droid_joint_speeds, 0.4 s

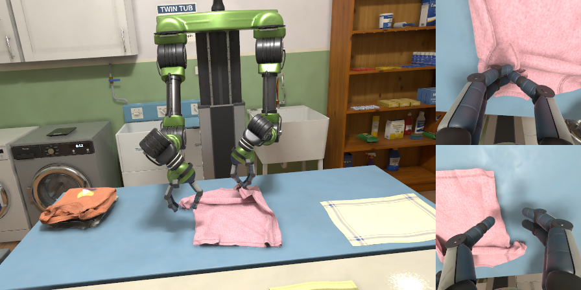R joints 6 23 87 42 -105 104, 606 -200 953, 0 1 -100, -10 -99 -1, 45, tips 0 -32 145, 12 31 146, -12 30 147. L joints -19 2 113 38 -98 121, 439 27 936, 0 0 -100, 0 -100 0, 0, tips 0 8 145, 12 -2 145, -12 -3 147. Torso joints 678. Base. Camera 1541 -138 1458, -95 6 -31, 8 99 -6

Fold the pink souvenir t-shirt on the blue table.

[-0.12, 0.26, -0.51, -0.04, 0.18, -0.19, 0.64, 0.000, 0.000, 0.000, 0.000, 0.000, 0.000, 0.000, 0.000, 0.000, -0.07, -0.03, -0.20, 0.11, 0.30, -0.09, 1.00, 0.000, 0.000, 0.000, 0.000, 0.000, 0.000, 0.000, 0.000, 0.000, 0.000, 0.000, 0.000, 0.000]
